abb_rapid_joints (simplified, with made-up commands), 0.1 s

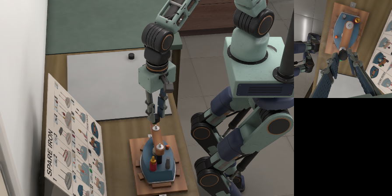R joints -39 25 8 96 -4 60 -78, 377 358 981, 0 0 -100, 80 60 0, 25. Torso joints 320. Base. Camera 420 1418 1988, -1 -75 -66, -100 1 1
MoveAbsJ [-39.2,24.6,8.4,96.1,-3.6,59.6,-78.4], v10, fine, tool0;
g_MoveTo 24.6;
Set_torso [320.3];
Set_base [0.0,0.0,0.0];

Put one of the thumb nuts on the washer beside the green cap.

MoveAbsJ [-39.2,25.3,8.4,97.0,-3.8,58.1,-78.3], v60, fine, tool0;
g_MoveTo 12.1;
Set_base [-0.1,0.0,0.0];
